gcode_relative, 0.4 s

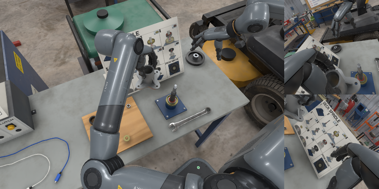R 481 -199 247, 1 0 -100, 94 35 1, 96, tips 17 -13 122, 29 106 123, 6 107 125, -18 107 121. L 533 75 278, -24 -9 -97, -38 93 1, 43, tips 16 -16 123, 26 -75 125, 6 -76 125, -13 -42 57. Base. Camera 183 351 822, 43 -30 -85, -59 -81 -1

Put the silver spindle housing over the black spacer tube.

T2 G91 G1 X-38.2 Y-44.8 Z2.3 A-0.3 B0.3 C-11.6 S28.0
